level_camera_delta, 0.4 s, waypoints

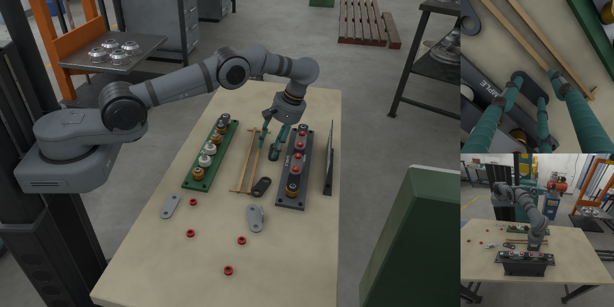R 134 708 929, -26 96 5, -94 -26 20, 57. Base. Camera 1581, 0 62 78, 100 1 0

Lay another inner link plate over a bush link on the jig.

R514480498496500482500 B500500500
